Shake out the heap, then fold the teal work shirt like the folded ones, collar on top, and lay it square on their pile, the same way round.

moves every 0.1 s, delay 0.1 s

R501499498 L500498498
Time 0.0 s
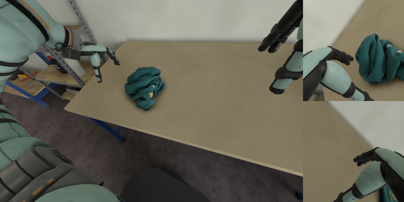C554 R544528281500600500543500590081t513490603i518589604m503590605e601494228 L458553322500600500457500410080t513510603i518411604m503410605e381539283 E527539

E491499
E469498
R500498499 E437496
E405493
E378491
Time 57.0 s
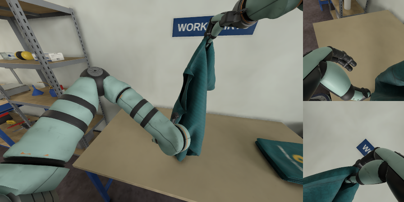C530 R551503353492582557488443581000t513536606i519543606m503539605e598504251 L517598330548569555588464468051t513493604i518429605m503429606e460526323 E522528

L497485506514511515500e516483488
L497488504511508512500e513487490
L498491503507505508500e508491493
L499494501504503505500
hold
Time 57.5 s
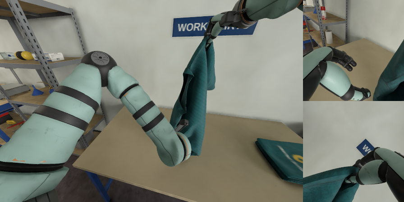C530 R551503353492582557488443581000t513536606i519543606m503539605e598504251 L516592334542567561584498445051t513493604i518429605m503429606e468516317 E522528

hold
hold
R499498498
hold
L499498499
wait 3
L502500499500499500500
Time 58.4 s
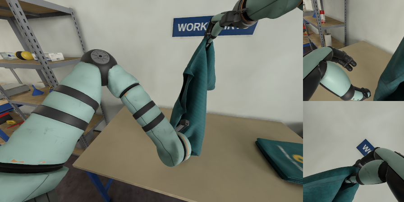C530 R551503353492582557488443581000t513536606i519543606m503539605e598504251 L516591334541567562583500444051t513493604i518429605m503429606e468516316 E522528

L506501500500498499500
L511501501500497499500
L514502502500496500500
L515504505501495500500
L515504507501494500500
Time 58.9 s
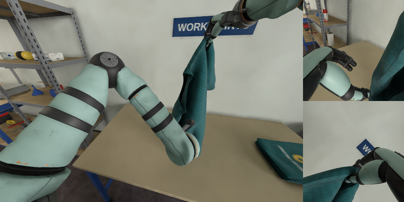C530 R551503353492582557488443581000t513536606i519543606m503539605e598504251 L521593336538567564586500449051t513493604i518429605m503429606e473517315 E522528

L513504511500495500500
L509505514500497500500
L507505516
L505505516
L505504515500500499500
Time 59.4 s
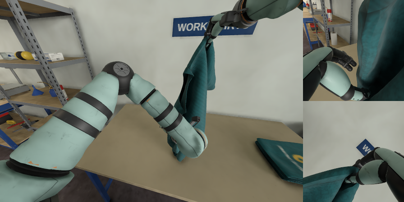C530 R551503353492582557488443581000t513536606i519543606m503539605e598504251 L527596343533567566589500455051t513493604i518429605m503429606e479523316 E522528

L504504513
L503502510
L502501506
L501500502
hold
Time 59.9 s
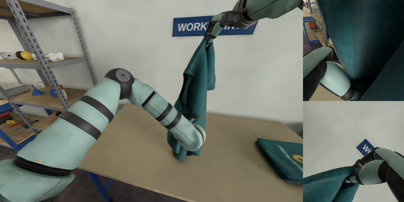C530 R551503353492582557488443581000t513536606i519543606m503539605e598504251 L529598350533567566589500455051t513493604i518429605m503429606e478528319 E522528

L499498499
hold
hold
hold
hold
hold
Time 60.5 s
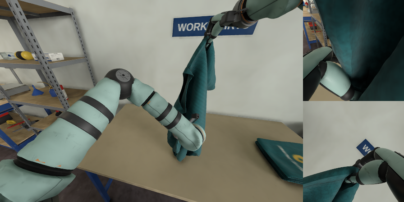C530 R551503353492582557488443581000t513536606i519543606m503539605e598504251 L529598350534567566589500455051t513493604i518429605m503429606e478528319 E522528

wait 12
Lt500495501i500505501m500504500
Lt500493501i500506501m500505500
Lt500494500m500506499
Lt500496500i500505500m500506500
Lt500496500i500506500m500505500
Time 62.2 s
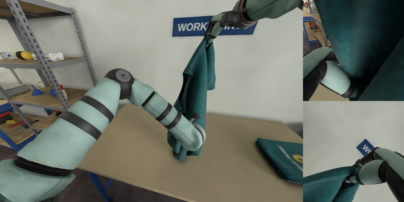C530 R551503353492582557488443581000t513536606i519543606m503539605e598504251 L529598350534567566589500455039t513487605i518434606m503435605e478528319 E522528

Lt500496500i500506500m500505500
Lt500496500i500506500m500505500
Lt500495500i500507500m500505500
Lt500495500i500506500m500505500
Lt500495500i500507500m500505500
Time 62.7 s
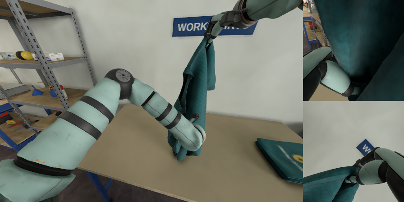C530 R551503353492582557488443581000t513536606i519543606m503539605e598504251 L529598350534567566589500455026t513481605i518444606m503442605e478528319 E522528

Lt500495500i500507500m500505500
Lt500495500i500507500m500505500
Lt499495500i500507500m500506500
Lt499494500i500507500m500506500
Lt500494500i500507499m500506500
